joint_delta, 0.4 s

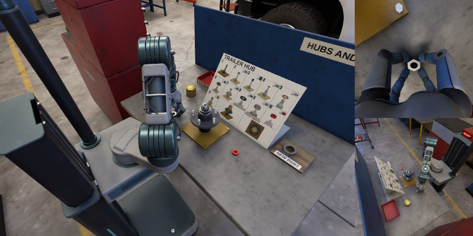R joints 64 -116 31 108 0 40 -60, 367 152 19, 0 0 -100, -37 93 0, 39, tips 0 -29 156, 30 0 157, 0 29 156, -29 0 157. Torso joints 558. Base. Camera -17 -520 742, 37 61 -70, 81 -58 -8

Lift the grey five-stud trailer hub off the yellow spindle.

R500500500500500500500508t500496501i503500500m500504501r496500501 B500500500
